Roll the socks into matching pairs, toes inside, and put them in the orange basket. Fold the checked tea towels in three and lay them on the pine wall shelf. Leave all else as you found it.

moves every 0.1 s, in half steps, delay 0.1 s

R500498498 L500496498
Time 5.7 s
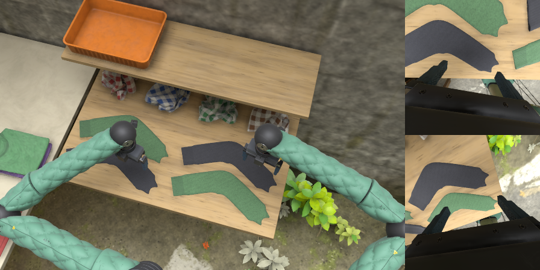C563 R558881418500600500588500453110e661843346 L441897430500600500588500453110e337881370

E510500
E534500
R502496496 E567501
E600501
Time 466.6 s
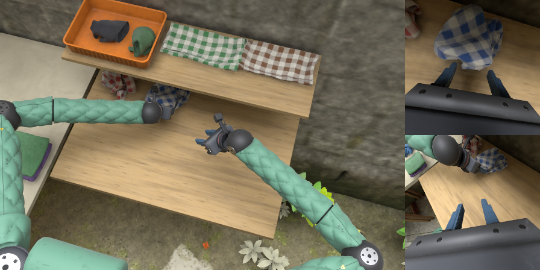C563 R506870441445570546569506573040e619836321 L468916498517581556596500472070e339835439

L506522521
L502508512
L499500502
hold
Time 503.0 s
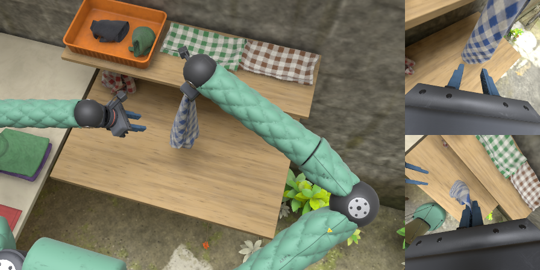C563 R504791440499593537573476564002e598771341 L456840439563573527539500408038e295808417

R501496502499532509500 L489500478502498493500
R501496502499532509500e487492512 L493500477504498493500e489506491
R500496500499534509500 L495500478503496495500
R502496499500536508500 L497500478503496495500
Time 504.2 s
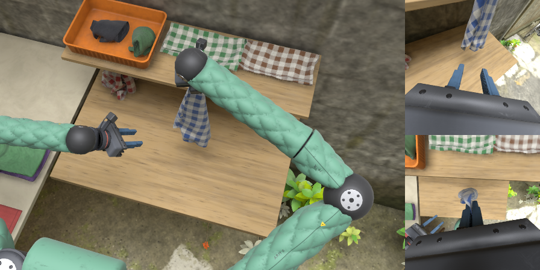C563 R504790443508594534600494495002e593764343 L454844426568564536547500411038e291812414

R502498499502528508500 L511506480503496497500
R501498498502520506500 L509502483501498498500
R501498498501510502500 L505500490
hold
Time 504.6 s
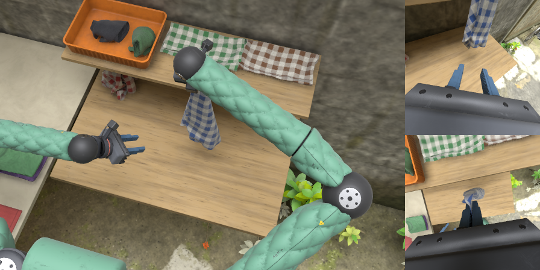C563 R504791443509594533597500474002e592763343 L455846422569561539549500413038e293814416

L501498498
hold
hold
hold
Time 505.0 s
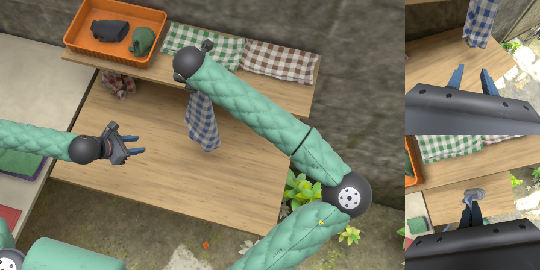C563 R504791443510594533596499473002e592762344 L456846422569561539549500413038e294814417

R503496495 L503498497
R505496494 L505498496
hold
L503496497
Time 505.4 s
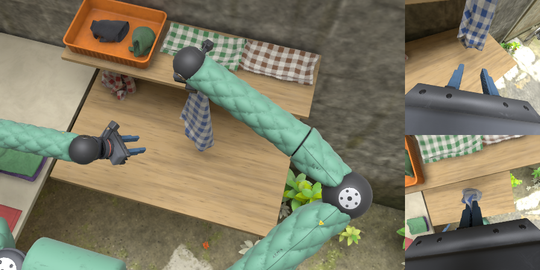C563 R504790443510594533596499473002e592762343 L456846422569561539549500413038e294814417

hold
hold
hold
hold
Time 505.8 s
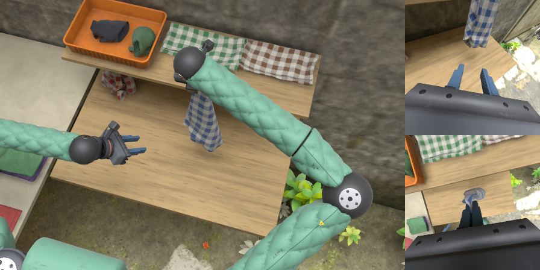C563 R504790443510594533596499473002e592762343 L456846422569561539549500413038e294814417

hold
hold
hold
hold
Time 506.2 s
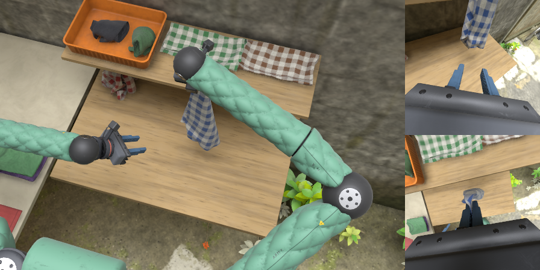C563 R504790443510594533596499473002e592762343 L456846422569561539549500413038e294814417

hold
hold
hold
hold
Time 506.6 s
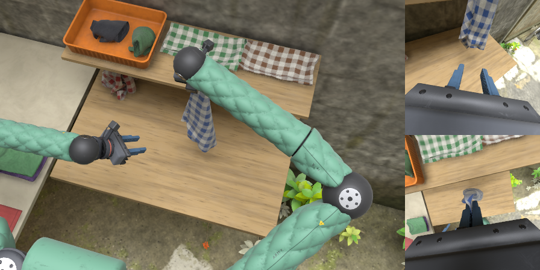C563 R504790443510594533596499473002e592762343 L456846422569561539549500413038e294814417

hold
hold
hold
hold
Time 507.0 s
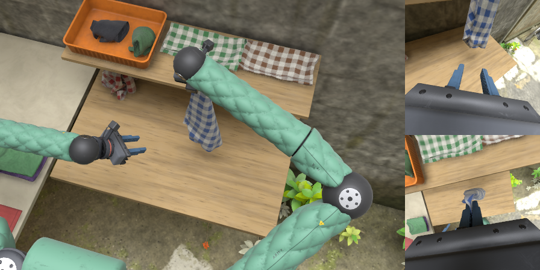C563 R504790443510594533596499473002e592762343 L456846422569561539549500413038e294814417

hold
hold
hold
hold
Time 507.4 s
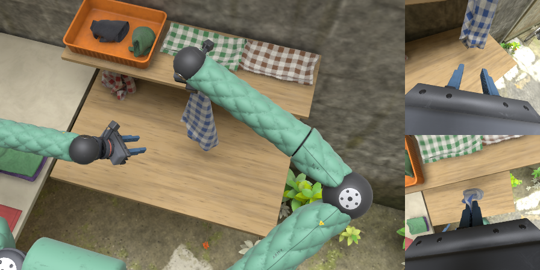C563 R504790443510594533596499473002e592762343 L456846422569561539549500413038e294814417

hold
hold
hold
hold
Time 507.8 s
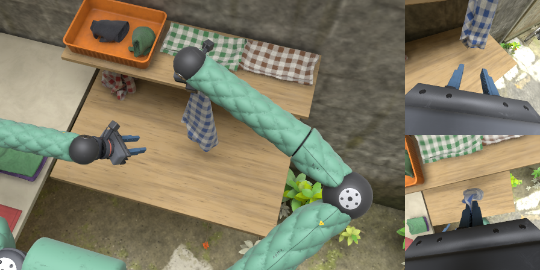C563 R504790443510594533596499473002e592762343 L456846422569561539549500413038e294814417

hold
hold
hold
hold
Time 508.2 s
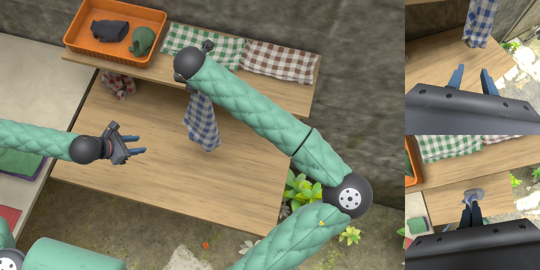C563 R504790443510594533596499473002e592762343 L456846422569561539549500413038e294814417

hold
hold
hold
hold
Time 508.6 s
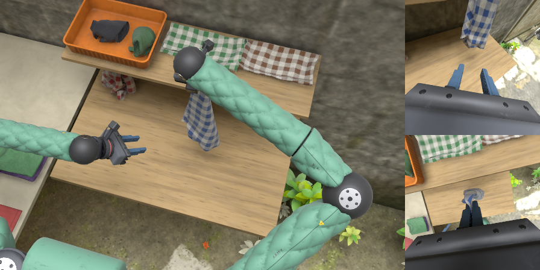C563 R504790443510594533596499473002e592762343 L456846422569561539549500413038e294814417

hold
hold
hold
hold
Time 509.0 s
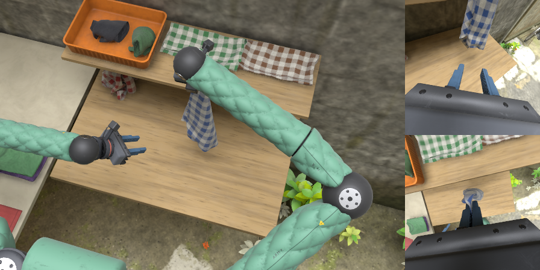C563 R504790443510594533596499473002e592762343 L456846422569561539549500413038e294814417

hold
hold
hold
hold
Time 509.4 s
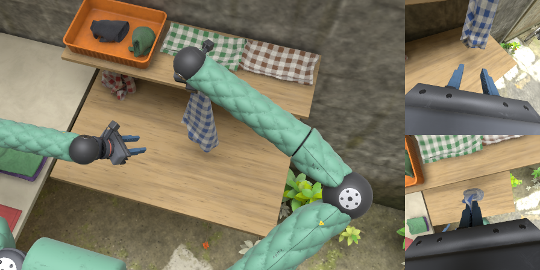C563 R504790443510594533596499473002e592762343 L456846422569561539549500413038e294814417

hold
hold
hold
hold
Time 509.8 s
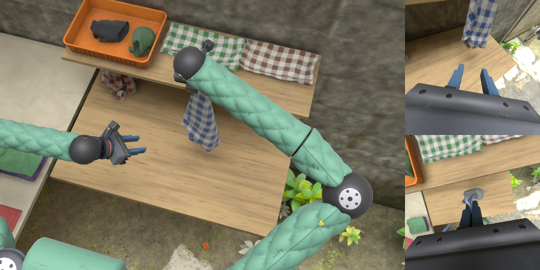C563 R504790443510594533596499473002e592762343 L456846422569561539549500413038e294814417

hold
hold
hold
hold
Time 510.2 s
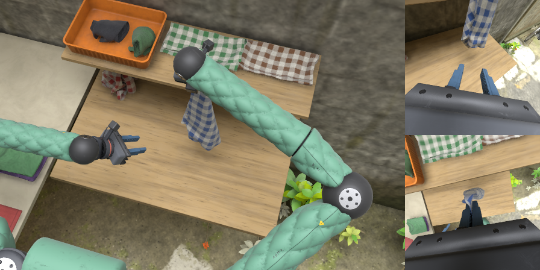C563 R504790443510594533596499473002e592762343 L456846422569561539549500413038e294814417

hold
hold
hold
hold
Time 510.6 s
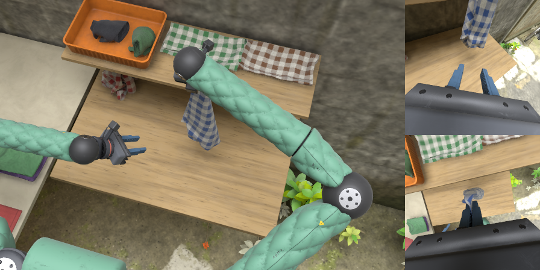C563 R504790443510594533596499473002e592762343 L456846422569561539549500413038e294814417

hold
hold
hold
hold
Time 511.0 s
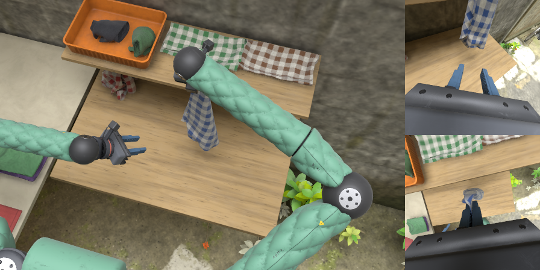C563 R504790443510594533596499473002e592762343 L456846422569561539549500413038e294814417

hold
hold
hold
hold
